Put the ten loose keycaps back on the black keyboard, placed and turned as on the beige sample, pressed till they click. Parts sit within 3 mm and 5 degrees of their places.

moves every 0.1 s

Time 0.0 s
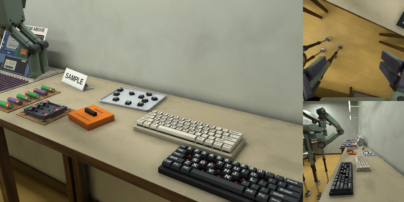C523 R431545392504600502597497476120e388527459

hold
B503497499
B510490495
B519481490
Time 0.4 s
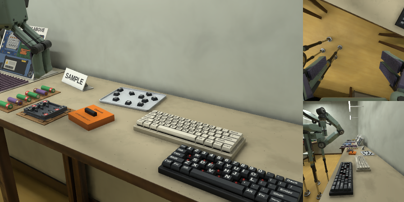C523 R434544392504600502597496475120e390527459

B528472485
B534466482
B538463481
B538463481
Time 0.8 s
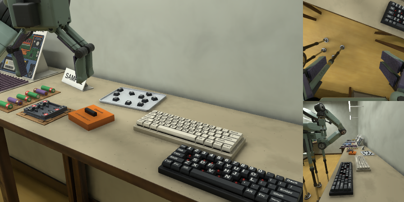C523 R457545385504600502596497471120e414527455

B534467482
B527473485
B518481490
B509490495
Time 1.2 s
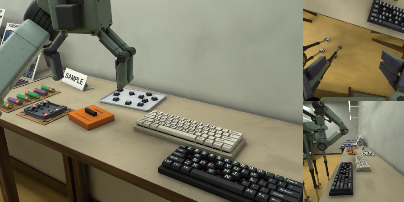C523 R473545380504600502594497467120e435527451

hold
hold
hold
hold
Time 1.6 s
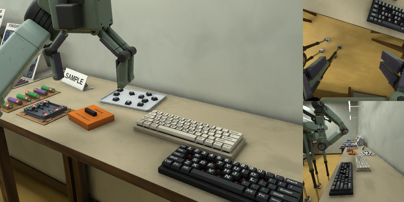C523 R472545380504600502594497467120e436527450

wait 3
R500501500
Re500497502
Re500494504
Re501492505
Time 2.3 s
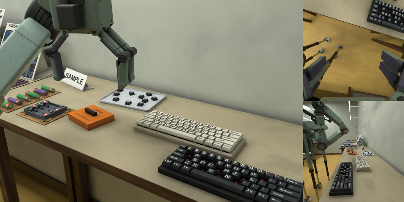C523 R472545380504600502594497467120e436525451

Re501491506
Re501490506
Re501489506
Re501488506
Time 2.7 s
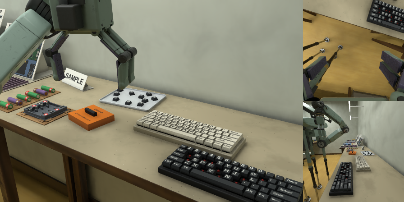C523 R472545380504600502594497467120e436521454

Re500488506
Re500488506
Re501489506
Re501490505
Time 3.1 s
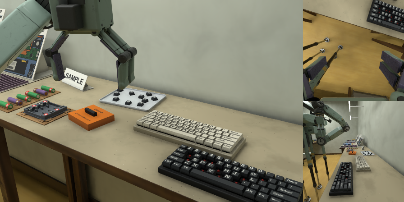C523 R472545380504600502594497467120e437516456

Re501491504
R500499500e500492503
Re500493502
hold
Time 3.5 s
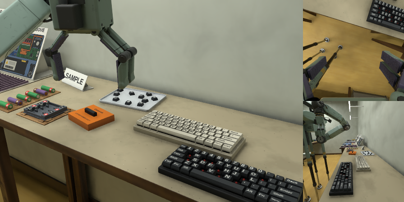C523 R472545380504600502594497467120e437513457

hold
hold
hold
R504502506502502499460
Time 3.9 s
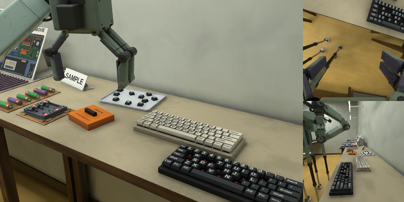C523 R472545380504600502594497467120e437513457

R509505513504504497460
R514509521507507496460
R517511526510509494460
R520513532513512493460
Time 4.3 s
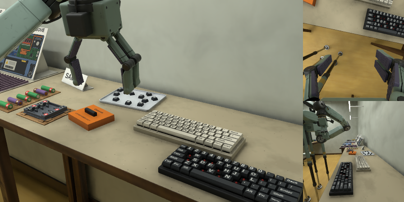C523 R478548387510599510591495458097e436515459

R521514536516514492460e483495507
R521515539517515493460e480494508
R519515539518514493460e483499508
R519516540519514494460
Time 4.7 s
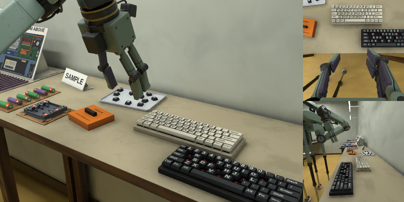C523 R486554403523593529580498440061e429515463

R518515539519514494460
R514513534517512495500
R511511529515510496500
R508509522511506498500
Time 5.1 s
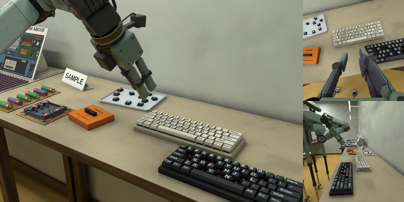C523 R493560417535582545569510428024e423517466

R506506514506504499500
R503503507
hold
hold
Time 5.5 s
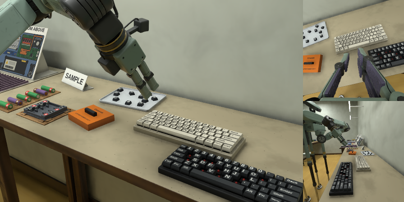C523 R494562421538579548567513427021e421517467

hold
R499502508500500501500
R498504517499501502500
R496507529497502504500
R494509538496503505500
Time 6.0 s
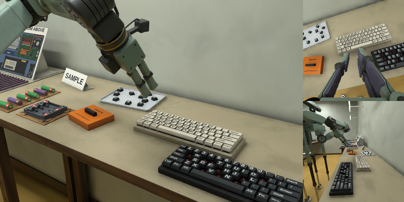C523 R493563427536581546565514425021e416520470

R492512550495504507500e458529518
R492513557494504508500
R491514561493504508500
R491515563493505508500
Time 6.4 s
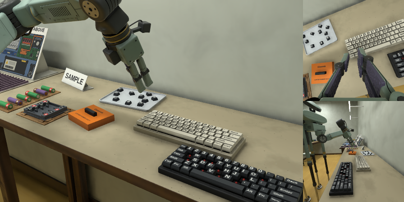C523 R490568450529588537559514421021e399532476

R490515564494505508500
R491515563494505508500
R490515563494505508500
R491515563493505508500
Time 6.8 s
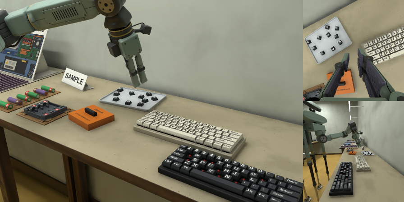C523 R487575476521594526552512415021e388540478

R491514561493505507500e497511501
R491514562494505507500e506512502
R491514562494506507500e512508502
R492515561494506507500
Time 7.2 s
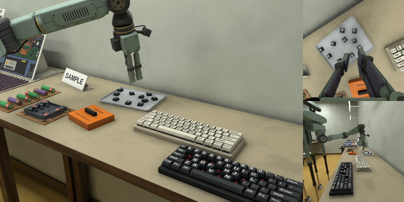C523 R483581502512598514544508410021e389544478

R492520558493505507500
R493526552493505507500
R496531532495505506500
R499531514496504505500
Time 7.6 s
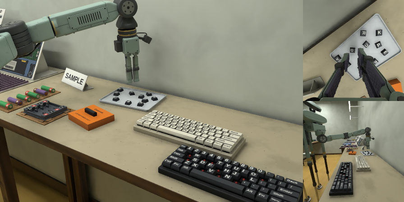C523 R480591522503600503537501407021e399546478

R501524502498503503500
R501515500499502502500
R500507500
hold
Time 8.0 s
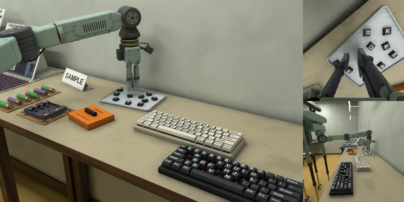C523 R480598523500600500534500406021e402549478

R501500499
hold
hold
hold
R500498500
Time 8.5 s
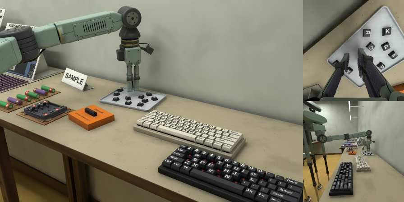C523 R480599523500600500534500406021e402549478

R500497499500502500500
R499496496501511500500
R499497493502521499500
R498498491504531498500
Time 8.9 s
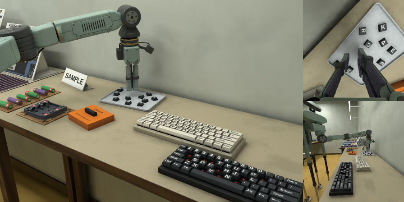C523 R480597521501600502520502402021e400549479

R498499489505537498500
R498499487504539500500
R498500487503538501500
R497500487502539502500
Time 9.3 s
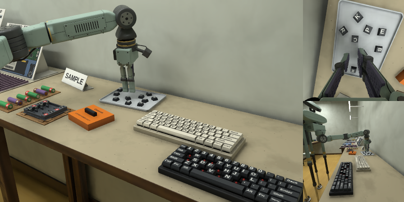C523 R479597516504600507467508406021e393549479

R497501486500539503500e495503500
R498501486497539504500
R498502487496539505500
R498502490496535504500
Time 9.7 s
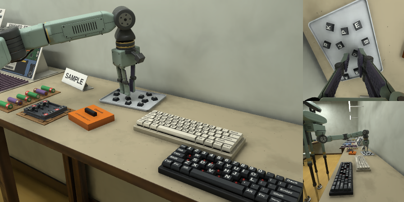C523 R478597511502600503422503438021e392549479

R498504493497529503500
R500504497498520501500
R500503499499512500500
R500501500
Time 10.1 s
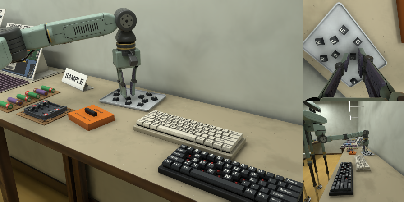C523 R477599509500600500406500465021e393550479

hold
hold
R500502504500498500500
R499503507500497500500
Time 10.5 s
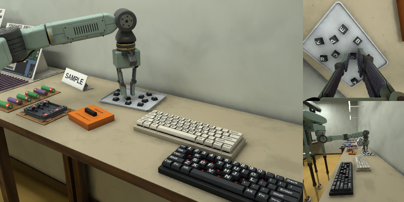C523 R477599510500600500406500465021e393550479

R499505506
R500505502
R500505500
R500504500
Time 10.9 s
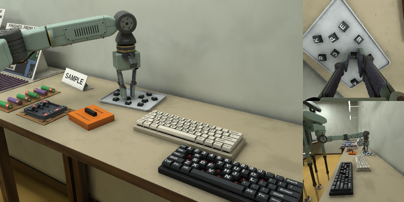C523 R477601511500600500407500464021e393551479

hold
R500501500
R500500500500500500488
hold
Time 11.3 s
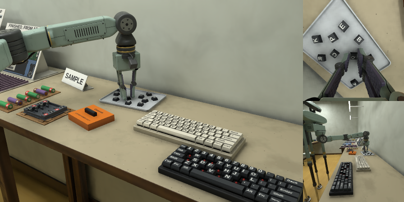C523 R477602511500600500407500464018e393551479

hold
hold
hold
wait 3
R500492500
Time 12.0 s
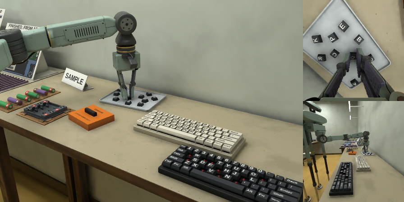C523 R477602511500600500407500464014e393551479

R500482500501499500500
R501470498503497498500
R504463494506495496500
R511465477510494492500e486489499
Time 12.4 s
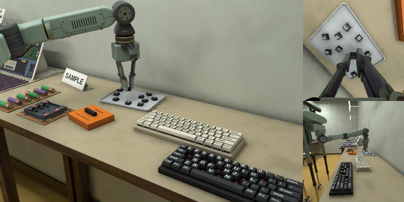C523 R478591510503600504408504460014e392546478

R520473459513493487500e482496499
R526484446516492482500
R527493444515492479500
R529497441512493477500
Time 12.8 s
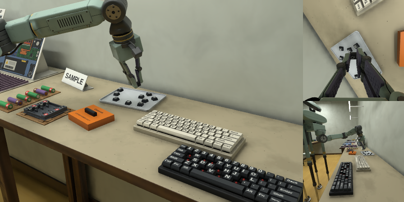C523 R487583491523594527418534454014e384545478

R529497440508494477500
R528498441502494481500e513513502
R528499439497495484500e523513503
R527500440491495491500e538509502
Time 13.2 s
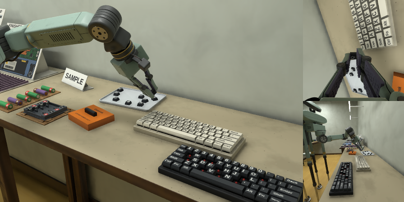C523 R498582466545582534434557450014e389550478

R527500438486495497500
R526503439482495506500
R526504441481495512500
R526504440482494517500
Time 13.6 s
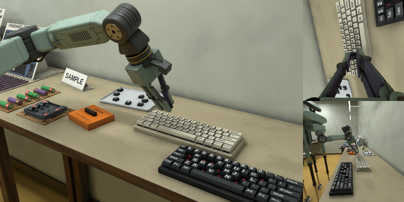C523 R509583441539590518437541434014e411549477

R526504438484493520500
R525506438487492522500
R523509442490492520500e565483466
R516517459493492515500e546489472
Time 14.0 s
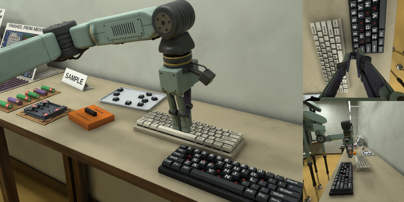C523 R519585416509600503438508422014e441543465

R508523479497493509500
R503522493498496504500
R501515498499498501500
R500507501
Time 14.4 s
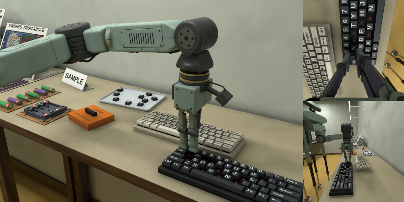C523 R521593410500600500443500418014e448545461

hold
R500500501
hold
R500500500
R499503500
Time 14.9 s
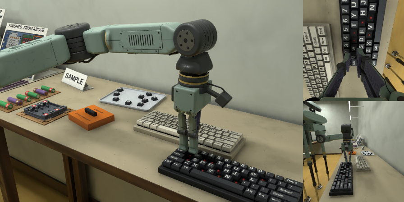C523 R521594410500600500443500418014e448545461

R499507499
R499507499
R499505500500500500514
R500502500500500500507
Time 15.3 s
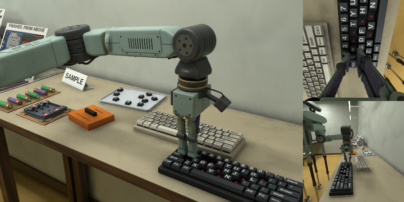C523 R521596410500600500443500418018e447546461

R500501500
hold
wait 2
R498497498498500502500
R497494496495500503500
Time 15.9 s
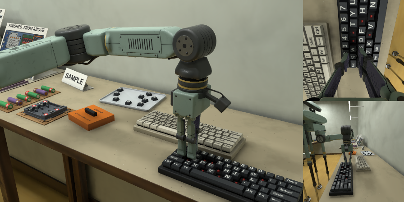C523 R521596409499600499443499418021e447546461

R496495494494500504500
R495500493495500504500
R497505495497500503500
R499508498
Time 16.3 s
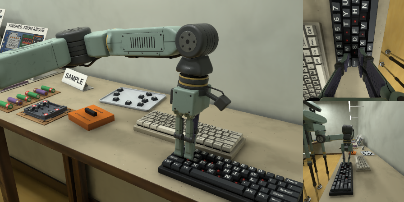C523 R519596407494600492443490418021e448548461

R500507500
hold
hold
R500496500
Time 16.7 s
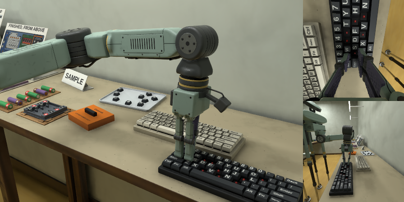C523 R519596407495600492443491418021e448548461

R499487502499500500500
R496475509500499497500
R492471520502499493500
R485478539505499487500
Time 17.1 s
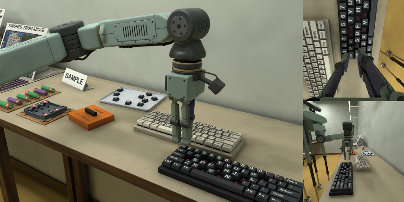C523 R517587412501600494444496418021e444544464

R479489556507499483500e440501531
R475495566510498479500e426509532
R475496565513498478500
R475496565517498478500
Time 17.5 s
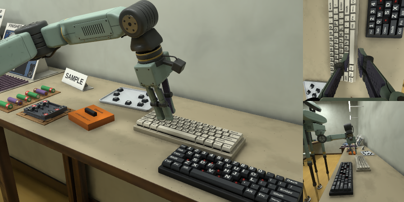C523 R507584439531595510449525418021e416546476

R474496565518498481500
R474497566518497486500
R474497565517497491500
R474499565514497497500
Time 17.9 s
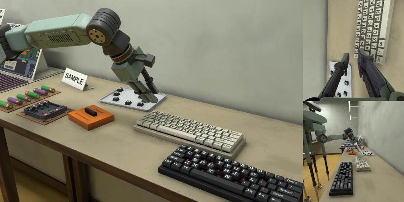C523 R497583466547582533459553426021e388548478

R473499566509496503500e463499495
R472501564503496509500e477495495
R472502563498497513500e488493497
R472503564493497516500
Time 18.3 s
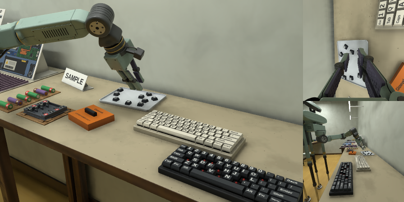C523 R485583493534586537455549426021e376547477

R472503564488498518500
R472505563484498519500
R473505561482498517500
R473508560482499514500
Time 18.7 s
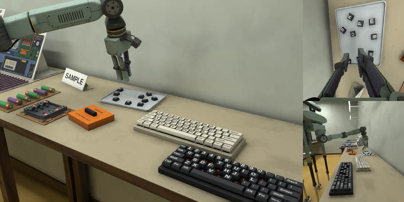C523 R474585519510598515448518416021e383542477

R476514554484499511500
R484524537489499508500
R492531517493499505500
R498528503
